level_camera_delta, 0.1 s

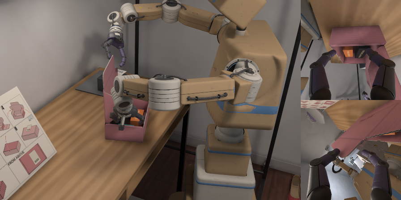R -132 627 1449, 5 48 -88, 66 64 39, 57, tips 0 -37 146, 0 36 147. L -64 794 1224, 7 81 58, -99 0 11, 79, tips 0 48 146, 0 -47 147. Base. Camera 897, 2 49 87, 100 -3 0

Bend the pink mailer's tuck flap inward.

R500500499501500504501t500499500i500501499 L500503501500500500501t500500500i500500500 B500500500
